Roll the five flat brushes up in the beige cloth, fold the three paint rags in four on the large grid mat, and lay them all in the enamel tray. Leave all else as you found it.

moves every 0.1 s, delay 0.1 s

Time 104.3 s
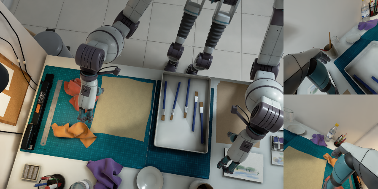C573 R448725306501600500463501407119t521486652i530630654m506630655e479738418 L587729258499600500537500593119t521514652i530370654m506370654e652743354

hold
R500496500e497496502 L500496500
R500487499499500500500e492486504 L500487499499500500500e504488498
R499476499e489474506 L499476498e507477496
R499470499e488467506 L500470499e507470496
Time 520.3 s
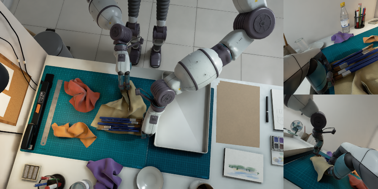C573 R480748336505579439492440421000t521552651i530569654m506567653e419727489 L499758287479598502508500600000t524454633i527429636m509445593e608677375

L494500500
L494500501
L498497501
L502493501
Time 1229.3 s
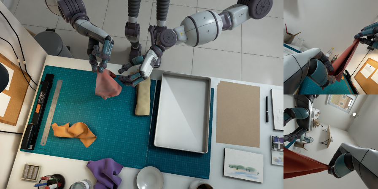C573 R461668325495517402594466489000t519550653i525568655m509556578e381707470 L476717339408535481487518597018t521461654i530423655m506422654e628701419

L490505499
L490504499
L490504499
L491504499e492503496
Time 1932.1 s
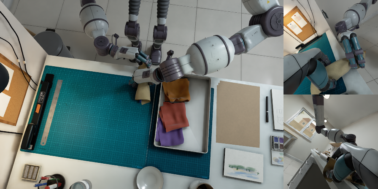C573 R506759371572561467556421475015t522540652i530575654m506577654e414742497 L501753343502600500600498494040t522472653i530412654m506411654e628684381

R500495500501500503500
R500494500502500503500 Li500501500m500501500
R500494500502500503500 L501500500
R500495499501500503500i500499500 Lt499500500
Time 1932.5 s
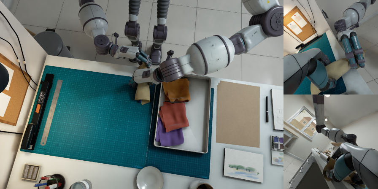C573 R506758371570564468558423474013t522541653i530574654m506575654e412741496 L501753343502600500600498494038t522471653i530413654m506411654e628684381

R500494499501500504500 Lt499502500i500498500m500499500
R501494500501500504500 Lt499507500i500493500m500494500
R500494500502500503500m500499500 Lt500503500i500497500m500498500
R500494499502500504500t500502500 Lt500505500i500496500m500496500
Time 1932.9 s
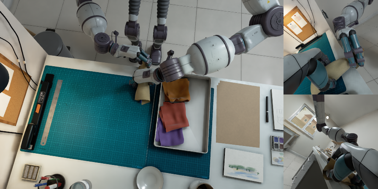C573 R506756371566568469562427472013t522541653i530574654m506575654e408739494 L501753343502600500600498494042t521473653i530411654m506410654e629684382

R500494499502500505500 Lm500499500
R501493499502499506500i500499500 Lt500505500i500495500m500496500
R501493499503498506500t499502500m500499500 Lt500502500i500498500m500499500
R500493499503499505500i500498500 Lt500503500i500497500m500497500
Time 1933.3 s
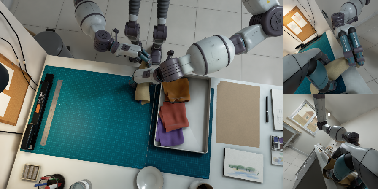C573 R506753370562573472567432470011t522542653i530574654m506574654e403738490 L501753343502600500600498494051t521478653i530407654m506407654e629684382

R500493499502499505500
R500494499502499506500t500503499m500498499 Li500498500m500497500
R500493498503499506500i500498499
R500493499503499506500 Lt500502501
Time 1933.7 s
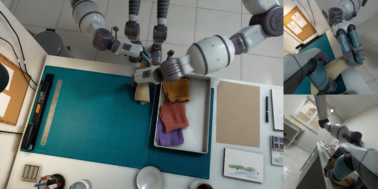C573 R506751370556579475573439469009t522543653i530572654m506573654e400736485 L501753343502600500600498494056t521480653i530404654m506404655e629684382

R501494499503499506500i500499500m500499500
R501493499502499505500 Li500499500
R500493499502499505500
R500494499502499506500
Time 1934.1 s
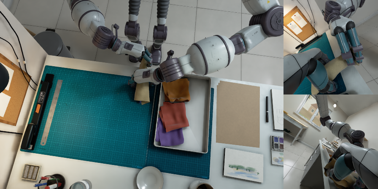C573 R506749370550584479578446468007t522544652i530571654m506573654e398735480 L501753343502600500600498494059t521482654i530403654m506402655e629684382

R500493498503499506500
R501493498503499506500
R500493498502499506500
R500494499502499506500
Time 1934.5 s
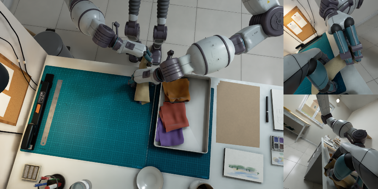C573 R505747369543588483582453467007t522544652i530571654m506573654e397735474 L501753343502600500600498494059t521482654i530403654m506402655e629684382

R500494498502499506500
R501494498503499506500
R501494498502499505500
R500496500502499503500
